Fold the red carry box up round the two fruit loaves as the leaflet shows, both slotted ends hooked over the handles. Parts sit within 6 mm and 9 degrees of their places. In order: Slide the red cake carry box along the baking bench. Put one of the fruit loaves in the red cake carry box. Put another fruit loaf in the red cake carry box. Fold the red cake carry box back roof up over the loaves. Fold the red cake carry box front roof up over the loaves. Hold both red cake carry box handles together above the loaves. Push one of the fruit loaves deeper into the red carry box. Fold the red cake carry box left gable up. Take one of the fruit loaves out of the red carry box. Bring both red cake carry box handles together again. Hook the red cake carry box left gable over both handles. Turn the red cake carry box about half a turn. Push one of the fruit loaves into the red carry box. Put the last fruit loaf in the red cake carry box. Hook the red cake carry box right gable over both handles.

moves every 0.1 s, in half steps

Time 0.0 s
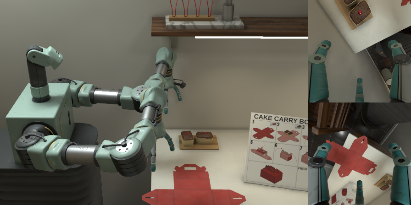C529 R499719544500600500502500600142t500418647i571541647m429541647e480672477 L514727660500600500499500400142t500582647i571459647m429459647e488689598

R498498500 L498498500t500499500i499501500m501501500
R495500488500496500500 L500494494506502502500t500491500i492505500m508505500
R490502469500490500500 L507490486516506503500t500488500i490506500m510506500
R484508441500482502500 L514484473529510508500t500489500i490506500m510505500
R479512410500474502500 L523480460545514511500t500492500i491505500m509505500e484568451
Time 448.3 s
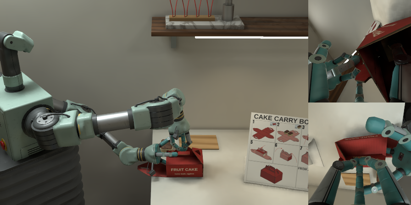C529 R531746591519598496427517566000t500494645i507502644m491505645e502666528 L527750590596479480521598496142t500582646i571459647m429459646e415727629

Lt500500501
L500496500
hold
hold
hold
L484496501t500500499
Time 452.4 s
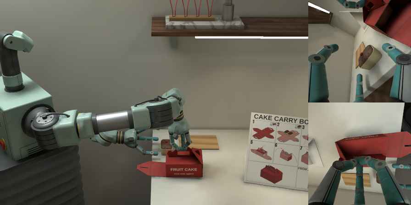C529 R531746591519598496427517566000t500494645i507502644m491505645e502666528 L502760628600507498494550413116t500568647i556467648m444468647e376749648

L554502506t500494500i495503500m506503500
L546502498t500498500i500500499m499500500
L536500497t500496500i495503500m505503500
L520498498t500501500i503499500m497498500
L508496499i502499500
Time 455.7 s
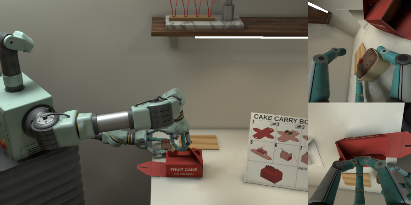C529 R531746591519598496427517566000t500494645i507502644m491505645e502666528 L514763629600507497494550413085t500555647i539478646m455473647e385749641

Lm506504500
Lm505504500
Lt500496500
Li501499500m504503500
Lt500497500m503503500
L496494500i502499500
L496492500
hold
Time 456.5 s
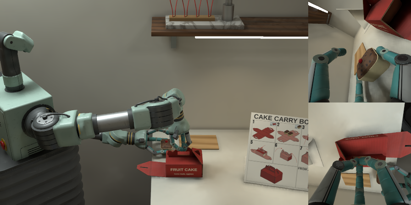C529 R531746591519598496427517566000t500494645i507502644m491505645e502666528 L514763629600507497494550413085t500554647i539477646m454472647e385749641

Lt500496500i499501500m505504500
Lt500495500i498501500m506505500
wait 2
L498490500t500496500i501500500m504504500
L496486500t500497500m503503500
L496478500i502499500
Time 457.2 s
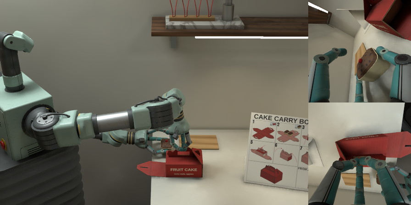C529 R531746591519598496427517566000t500494645i507502644m491505645e502666528 L514762629600507497494550413084t500554647i538478646m455473647e386748642

L496476500m503503500
L496474500
L496478500t500495500i498501500m505504500
Lm506505500
hold
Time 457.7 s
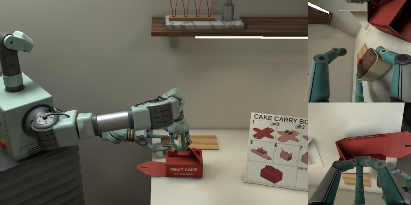C529 R531746591519598496427517566000t500494645i507502644m491505645e502666528 L514758629600507497494550413084t500553647i538478646m455472647e386746645

hold
Lt500496500m505504500
Lt500497500i501499500m504504500
Lm503503500
L492494497i502499500
L483494493t500497500i502499500
L467494483t500496500i500499500m504504500
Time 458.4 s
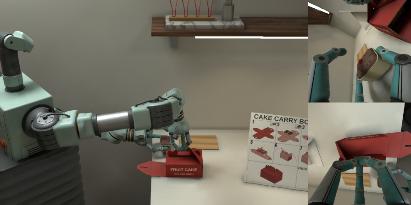C529 R531746591519598496427517566000t500494645i507502644m491505645e502666528 L513758629600507497494550413085t500554647i539478646m454472647e385746646

L452494472t500495500i498501500m506505500
L449492460e469510510
L454492446e478512500
L467492431500502500500
L478496424t500496500i501500500m504504500
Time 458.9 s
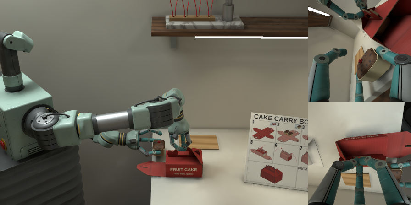C529 R531746591519598496427517566000t500494645i507502644m491505645e502666528 L505757620600507496493550413083t500553647i537478646m455473647e380748647

L486496419t500497500
L490496417500502498500i502499500m503503499
L490496415500504498500e513516457
L490496417e515512459
L494496421t500496500i499500500m505504500e517510457
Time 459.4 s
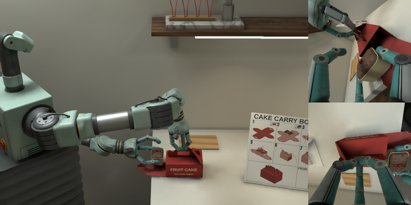C529 R531746591519598496427517566000t500494645i507502644m491505645e502666528 L503757604600507495492550414085t500554647i539478646m454472646e381752639

L499498428500502500500t500495500i498501500m506505500
L510500445
L523504466
L525510484t500496500i501500500m505504500
L518514495t500497500i501499500m504504500
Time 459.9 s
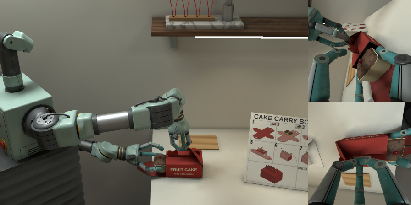C529 R531746591519598496427517566000t500494645i507502644m491505645e502666528 L507759593600507494491550414083t500553647i537479646m455473646e385754630

L510514499i502499500m503503500
L502512500
L498506500
Lt500496500i499500500m505504500
Lt500495500i498501500m506505500
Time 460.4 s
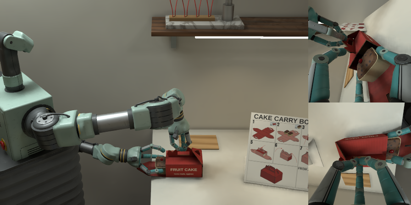C529 R531746591519598496427517566000t500494645i507502644m491505645e502666528 L508762593600507494491550414085t500554647i538478646m454472646e385754628

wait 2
Lm505504500
Lt500496500i501500500m504504500
Lt500497500i502499500m503503500
L498498502
Li502499500
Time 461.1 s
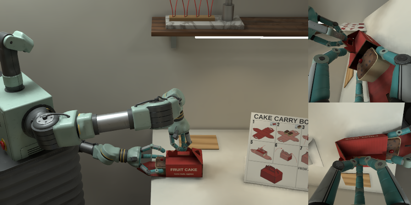C529 R531746591519598496427517566000t500494645i507502644m491505645e502666528 L508762593600507494491550414085t500554647i538478646m454472647e385754628

Li501500500m504504500
Lt500495500i498501500m506505500
L496496500
hold
hold
Lt500497500i501499500m504504500
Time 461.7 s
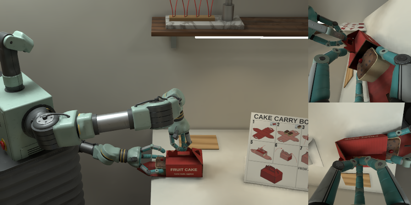C529 R531746591519598496427517566000t500494645i507502644m491505645e502666528 L508762593600507494491550414083t500553647i537479646m455472647e385754628

Lt500501500i507496501m499501500
Lt500507500i514492501m493498500
Lt500508500i515491500m492497500
Lt500507499m493497499
Lt500503499m496498499
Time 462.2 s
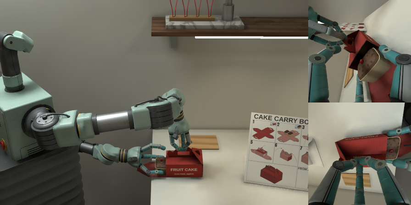C529 R531746591519598496427517566000t500494645i507502644m491505645e502666528 L508762593600507494491550414105t500562647i552470647m448470647e385754628

Lm499499500
hold
hold
hold
hold
